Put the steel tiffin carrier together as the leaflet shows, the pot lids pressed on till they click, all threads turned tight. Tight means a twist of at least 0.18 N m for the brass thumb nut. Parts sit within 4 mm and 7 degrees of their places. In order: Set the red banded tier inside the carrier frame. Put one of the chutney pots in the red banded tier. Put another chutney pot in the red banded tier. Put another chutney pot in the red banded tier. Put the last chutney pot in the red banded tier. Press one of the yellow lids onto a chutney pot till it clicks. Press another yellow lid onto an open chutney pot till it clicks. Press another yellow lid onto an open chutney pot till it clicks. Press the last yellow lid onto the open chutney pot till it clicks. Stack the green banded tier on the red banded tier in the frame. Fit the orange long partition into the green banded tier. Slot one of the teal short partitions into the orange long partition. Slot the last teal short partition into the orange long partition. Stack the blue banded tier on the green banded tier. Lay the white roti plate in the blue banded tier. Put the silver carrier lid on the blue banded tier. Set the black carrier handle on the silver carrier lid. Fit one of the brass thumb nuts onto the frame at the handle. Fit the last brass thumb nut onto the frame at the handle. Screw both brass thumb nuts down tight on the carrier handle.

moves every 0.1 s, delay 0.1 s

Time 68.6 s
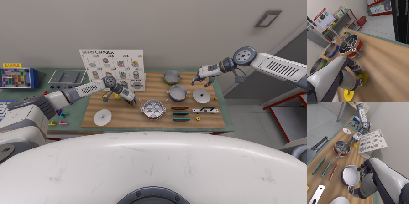C562 R562618342499600500402500520039t515510624i515584626m506543574r490540566l479539560e630551275 L454668336500600500403500525013t515467625i524439626m506438626r490460566l478461560e383587289 E500563

L500501500500499500500t500495500i500507500m500506500
Lt500500499i500503499m500506500
Lt500500499m500506499
Lt500493498i499506498m500501499r500500499l501500499
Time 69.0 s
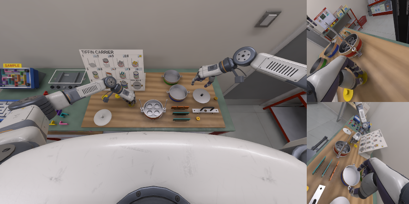C562 R562618342499600500402499520039t515510624i515584626m506543574r490540566l479539560e630551275 L454669336500600500403500524007t515466625i524444626m506444626r490460566l478461560e383588289 E500563

Lt501488497i499507498m500501498r500500497l501500498
L500499500t501490498i499506499l501500497
L502492501r500500497
L504484503m500503499r500500497l500500497
